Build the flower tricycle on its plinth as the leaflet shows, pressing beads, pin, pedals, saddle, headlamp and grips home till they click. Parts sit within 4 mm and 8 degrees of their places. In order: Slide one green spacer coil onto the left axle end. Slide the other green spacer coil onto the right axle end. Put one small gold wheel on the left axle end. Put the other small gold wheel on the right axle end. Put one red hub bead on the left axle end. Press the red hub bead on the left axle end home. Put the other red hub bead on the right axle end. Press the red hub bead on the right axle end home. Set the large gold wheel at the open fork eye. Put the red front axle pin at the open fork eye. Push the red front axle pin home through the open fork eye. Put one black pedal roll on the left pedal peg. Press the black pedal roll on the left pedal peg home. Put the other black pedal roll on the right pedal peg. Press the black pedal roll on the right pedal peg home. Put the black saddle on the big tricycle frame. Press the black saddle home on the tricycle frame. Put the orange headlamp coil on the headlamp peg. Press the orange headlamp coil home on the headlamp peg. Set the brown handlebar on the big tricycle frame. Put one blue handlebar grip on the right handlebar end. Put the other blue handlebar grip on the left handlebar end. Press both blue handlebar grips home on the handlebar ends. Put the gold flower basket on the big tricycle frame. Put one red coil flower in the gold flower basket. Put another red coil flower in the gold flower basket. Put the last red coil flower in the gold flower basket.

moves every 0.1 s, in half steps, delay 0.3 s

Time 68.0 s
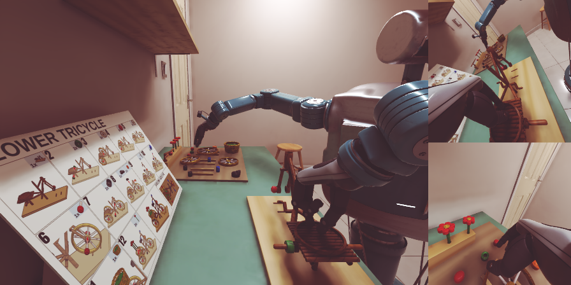C515 R478568495460591488473501596021t515522624i515572626m506544574e570514506 L545559325499600500548501412000t515464624i516443626m506456574e622528302

Lt499498500
hold
hold
Li499497501
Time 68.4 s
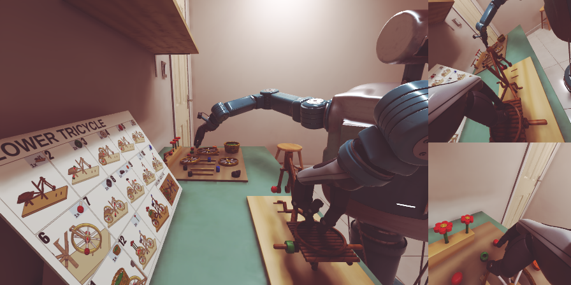C515 R478569496459591488473500596021t515522624i515572626m506544574e570514506 L545559325499600500548501412000t515463625i516443626m506456574e622528302

hold
hold
hold
Lt500498499i500497500
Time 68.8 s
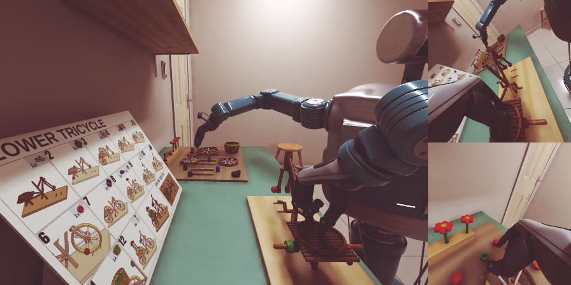C515 R478569496459591488473500596021t515522624i515572626m506544574e570514506 L545559325500600500548500413000t515463625i516443626m506456574e622528302

Li500498500
hold
Lt499498499
hold
